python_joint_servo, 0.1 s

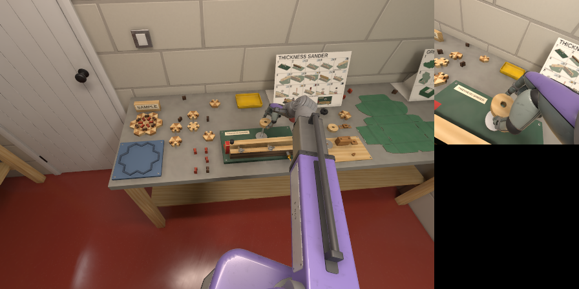R joints -7 87 136 31 -58 -21, 728 198 138, -14 31 -94, 91 42 0, 26, tips 15 13 122, 15 75 123, 7 32 70, -8 29 64, -17 31 57. Torso joints 696. Base. Camera 27 196 828, 57 20 -80, 33 -94 0
arm.servo_j([-0.123, 1.517, 0.136, 0.550, -1.012, -0.372])
arm.gripper.move(0.026)
arm.move_thumb(0.015, 0.013, 0.122)
arm.move_index(0.015, 0.075, 0.123)
arm.move_middle(0.007, 0.032, 0.070)
arm.move_ring(-0.008, 0.029, 0.064)
arm.move_little(-0.017, 0.031, 0.057)
torso.move(0.696)
base.move(0.000, 0.000, 0.000)

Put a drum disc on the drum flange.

arm.servo_j([-0.124, 1.521, 0.147, 0.537, -1.046, -0.347])
arm.gripper.move(0.011)
arm.move_thumb(0.016, 0.031, 0.119)
arm.move_index(0.017, 0.054, 0.120)
arm.move_middle(0.007, 0.033, 0.070)
arm.move_ring(-0.008, 0.029, 0.063)
arm.move_little(-0.016, 0.031, 0.058)
